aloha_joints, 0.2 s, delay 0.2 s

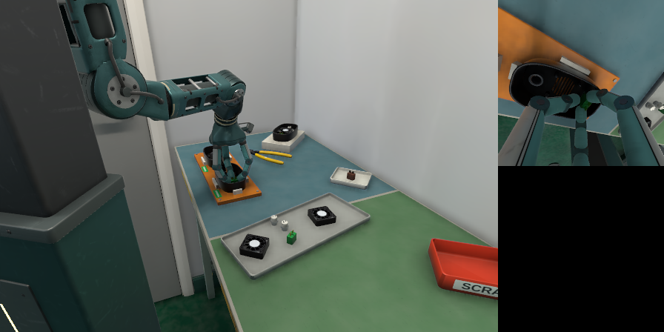R joints 29 -4 92 25 -76 114, 334 -119 841, -17 -11 -98, -82 -54 21, 14, tips 0 -11 149, 16 9 151, -14 8 151. Torso joints 834. Base. Camera -333 -347 1210, 87 23 -43, 24 -97 -4
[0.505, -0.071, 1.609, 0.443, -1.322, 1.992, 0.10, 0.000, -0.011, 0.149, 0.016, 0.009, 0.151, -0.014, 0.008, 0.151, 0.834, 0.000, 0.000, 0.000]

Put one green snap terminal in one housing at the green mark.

[0.506, -0.073, 1.617, 0.444, -1.329, 1.993, 0.19, 0.000, -0.023, 0.153, 0.020, 0.012, 0.153, -0.020, 0.012, 0.152, 0.834, 0.000, 0.000, 0.000]
